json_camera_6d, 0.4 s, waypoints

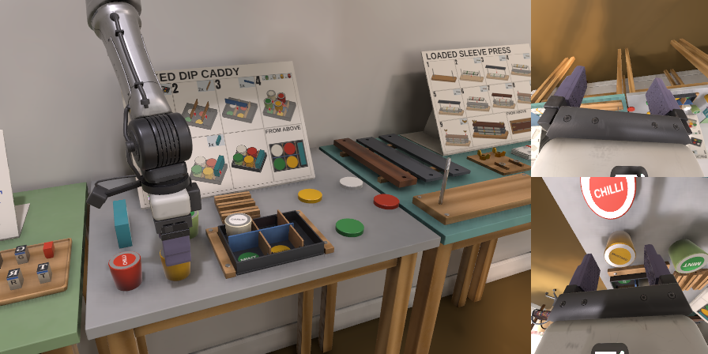R -148 105 646, 1 90 43, -35 -39 85, 70. L 439 16 366, 1 91 42, -100 2 -1, 94. Base. Camera 1231, -1 -91 -42
{"right": {"position": [-0.148, 0.105, 0.646], "rotation": [-0.937, 0.162, -0.311, -0.350, -0.394, 0.850], "gripper": 0.070}, "left": {"position": [0.439, 0.016, 0.366], "rotation": [0.013, 0.424, -0.905, -1.000, 0.015, -0.007], "gripper": 0.094}, "base": [0.000, 0.000, 0.000]}

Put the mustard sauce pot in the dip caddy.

{"right": {"position": [-0.148, 0.119, 0.655], "rotation": [-0.938, 0.154, -0.310, -0.346, -0.398, 0.850], "gripper": 0.030}, "left": {"position": [0.439, 0.016, 0.367], "rotation": [0.013, 0.425, -0.905, -1.000, 0.015, -0.007], "gripper": 0.094}, "base": [0.000, 0.000, 0.001]}
